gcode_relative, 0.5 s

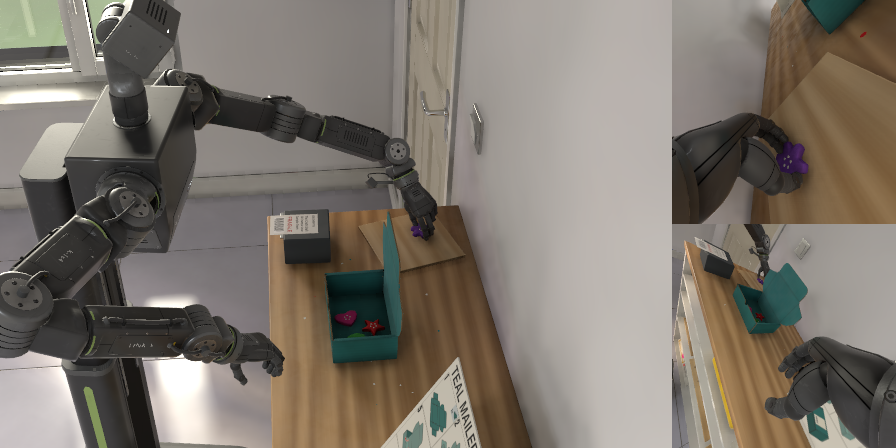R 298 -300 217, 4 4 -100, 74 67 5, 36, tips 13 15 104, 17 64 105, 4 63 105, -11 64 102, -23 66 92. L 594 388 21, 17 10 -98, -54 84 -1, 39, tips 13 -17 104, 19 -73 105, 5 -63 105, -8 -34 55, -18 -33 50. Base. Camera 548 -1411 1397, -7 79 -60, 100 8 -2

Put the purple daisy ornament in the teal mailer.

T1 G91 G1 X0.0 Y-0.3 Z-0.1 A0.0 B0.0 C0.0 S36.6
T2 G91 G1 X0.0 Y0.0 Z0.0 A0.0 B0.0 C0.0 S20.8
T2 M100 (thumb) 0.0 -4.7 -1.1
T2 M100 (index) -0.1 4.1 -1.0
T2 M100 (middle) 0.1 4.6 -2.0
T2 M100 (ring) 0.0 0.0 -2.4
T2 M100 (little) 0.4 -0.1 -2.9
